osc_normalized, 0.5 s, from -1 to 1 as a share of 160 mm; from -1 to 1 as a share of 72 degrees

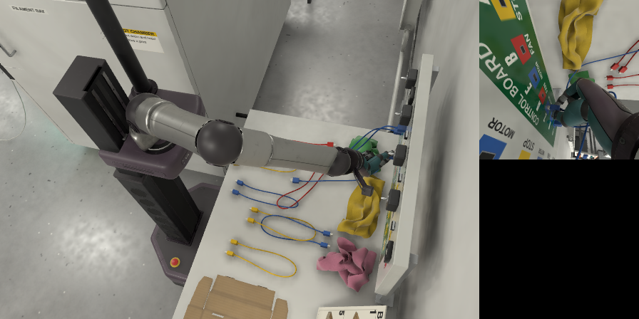R 727 139 205, 70 71 -12, -13 -4 -99, 0, tips 13 35 124, 16 55 125, 6 45 63, -10 42 56, -22 41 51. Base. Camera 635 -531 1276, -27 45 -85, 94 30 -14

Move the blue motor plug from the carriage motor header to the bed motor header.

[0.006, -0.001, -0.009, 0.102, -0.061, -0.001, 1.00, 0.000, 0.000, 0.000, 0.000, 0.000, 0.000, 0.000, 0.000, 0.000, 0.000, 0.000, 0.000, 0.000, 0.000, 0.000, 0.000, 0.000, 0.000]
